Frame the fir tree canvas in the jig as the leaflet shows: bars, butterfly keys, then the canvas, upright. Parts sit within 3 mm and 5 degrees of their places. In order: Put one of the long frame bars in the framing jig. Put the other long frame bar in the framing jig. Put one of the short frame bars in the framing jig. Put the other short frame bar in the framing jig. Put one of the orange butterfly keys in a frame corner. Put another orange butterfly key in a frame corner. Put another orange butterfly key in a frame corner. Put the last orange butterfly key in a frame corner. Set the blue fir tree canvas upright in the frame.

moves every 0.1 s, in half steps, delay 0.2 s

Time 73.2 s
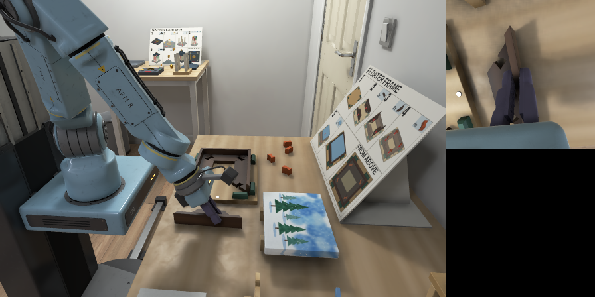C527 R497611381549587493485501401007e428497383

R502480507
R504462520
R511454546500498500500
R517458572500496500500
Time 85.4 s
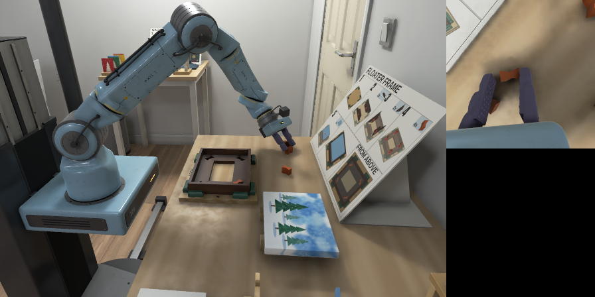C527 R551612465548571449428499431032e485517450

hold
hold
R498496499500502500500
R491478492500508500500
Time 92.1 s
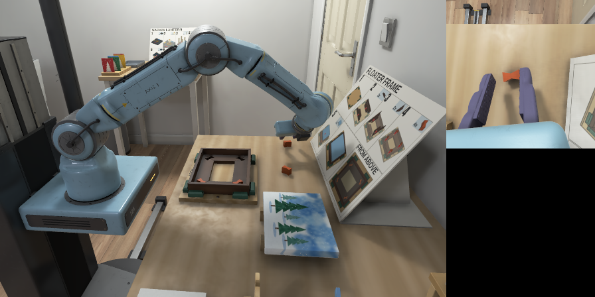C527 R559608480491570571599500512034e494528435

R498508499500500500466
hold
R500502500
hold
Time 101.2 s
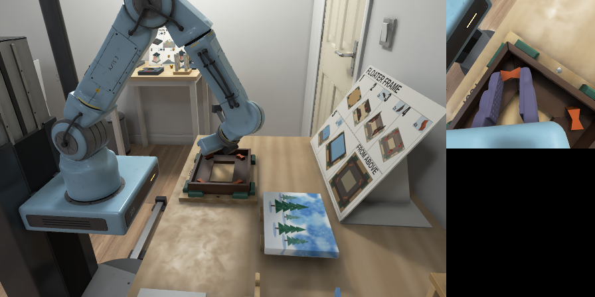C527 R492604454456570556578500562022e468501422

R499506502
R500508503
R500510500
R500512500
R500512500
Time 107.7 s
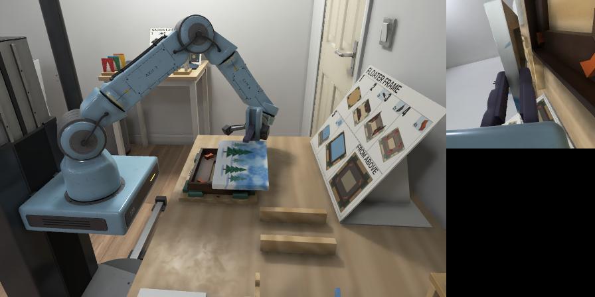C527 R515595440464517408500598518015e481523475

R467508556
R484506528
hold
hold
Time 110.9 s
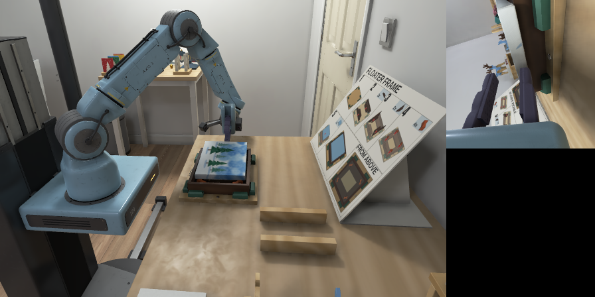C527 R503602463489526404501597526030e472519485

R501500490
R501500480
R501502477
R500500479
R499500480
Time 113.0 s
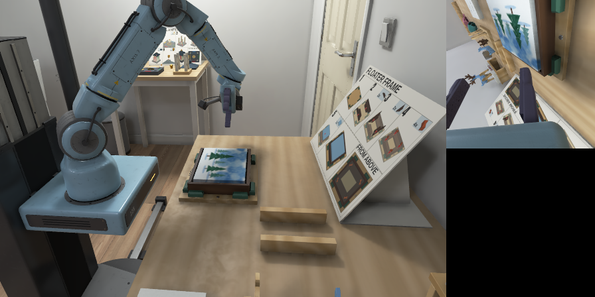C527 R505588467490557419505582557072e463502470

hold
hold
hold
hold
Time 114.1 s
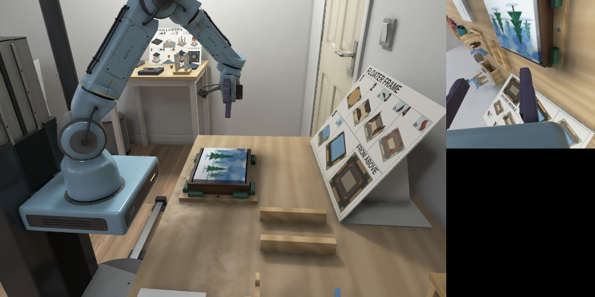C527 R505583468491564424505577564072e459498467

done
